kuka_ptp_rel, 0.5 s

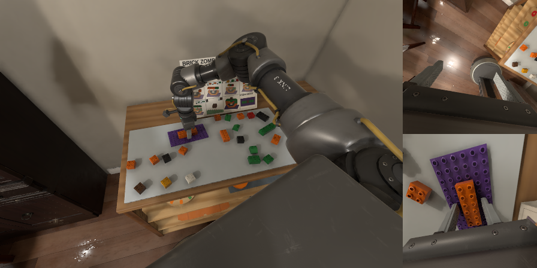R joints 94 22 -120 79 -62 9 -110, 587 -232 33, 0 0 -100, 98 -20 0, 48. L joints 146 39 -138 96 -81 39 132, 495 405 375, 0 0 -100, 0 -100 0, 110. Torso joints 687. Base. Head -30 50. Camera 117 -38 619, 56 -32 -77, -50 -87 0

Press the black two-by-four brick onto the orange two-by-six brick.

R: PTP_REL {A1 3.90, A2 11.59, A3 0.62, A4 6.90, A5 -2.98, A6 -0.67, A7 4.23}
L: PTP_REL {A1 -0.02, A2 -0.07, A3 0.02, A4 -0.03, A5 0.00, A6 0.03, A7 0.03}
